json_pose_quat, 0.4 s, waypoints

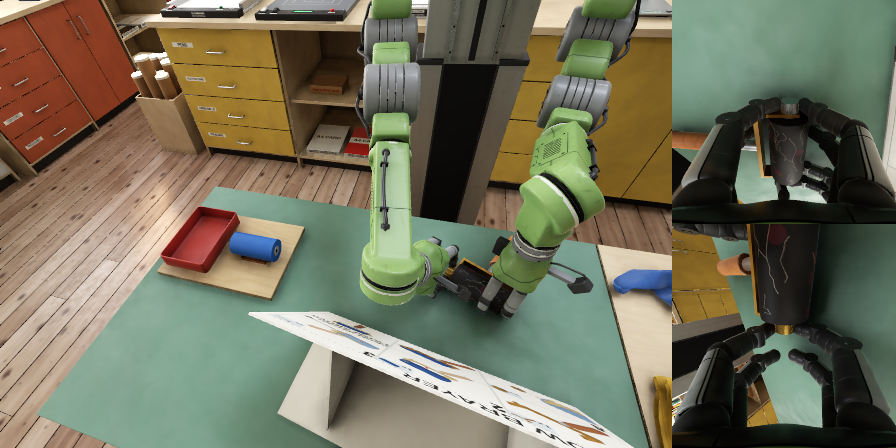R 459 -45 29, -60 36 -71, 64 -32 -70, 17, tips 19 -15 146, 18 17 146, -18 12 145, -18 -13 145. L 515 68 32, 0 0 -100, 85 -53 0, 16, tips 19 22 146, 18 -10 147, -18 -40 146, -18 36 146. Base. Camera 884 -123 603, -65 -20 -73, -21 97 -8
{"right": {"position": [0.459, -0.045, 0.029], "rotation": [0.335, -0.794, -0.475, 0.177], "gripper": 0.017, "thumb": [0.019, -0.015, 0.146], "index": [0.018, 0.017, 0.146], "middle": [-0.018, 0.012, 0.145], "ring": [-0.018, -0.013, 0.145]}, "left": {"position": [0.515, 0.068, 0.032], "rotation": [0.000, 0.874, 0.486, 0.001], "gripper": 0.016, "thumb": [0.019, 0.022, 0.146], "index": [0.018, -0.010, 0.147], "middle": [-0.018, -0.040, 0.146], "ring": [-0.018, 0.036, 0.146]}, "base": [0.000, 0.000, 0.000]}

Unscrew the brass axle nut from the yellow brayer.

{"right": {"position": [0.455, -0.043, 0.030], "rotation": [0.132, -0.849, -0.506, 0.071], "gripper": 0.000, "thumb": [0.019, -0.001, 0.140], "index": [0.018, -0.003, 0.138], "middle": [-0.018, -0.004, 0.138], "ring": [-0.018, 0.002, 0.138]}, "left": {"position": [0.514, 0.069, 0.032], "rotation": [0.000, 0.874, 0.486, 0.000], "gripper": 0.001, "thumb": [0.019, 0.010, 0.142], "index": [0.019, 0.006, 0.140], "middle": [-0.017, -0.020, 0.142], "ring": [-0.017, 0.018, 0.142]}}
